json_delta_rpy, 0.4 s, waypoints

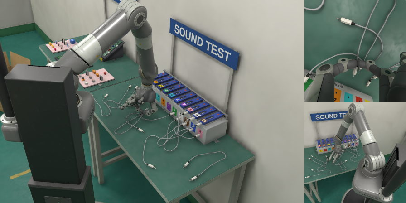R 461 -283 842, 3 8 -100, 30 95 8, 0, tips 0 -7 158, 30 124 157, 0 13 161, -30 123 157. Base. Camera -973 -443 1912, 82 7 -57, 9 -100 1

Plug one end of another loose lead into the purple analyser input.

{"arm": {"position": {"x": 0.0, "y": 0.0, "z": 2.0}, "rotation": {"roll": 0.1, "pitch": 0.1, "yaw": 0.0}, "thumb": {"thumb_x": 0.0, "thumb_y": 3.0, "thumb_z": -2.0}, "index": {"index_x": 0.0, "index_y": -8.6, "index_z": 6.4}, "middle": {"middle_x": 0.0, "middle_y": -5.0, "middle_z": -3.0}, "ring": {"ring_x": 0.0, "ring_y": -6.1, "ring_z": 5.8}}, "base": {"forward": -0.3, "left": 0.0, "turn_left": 0.0}}
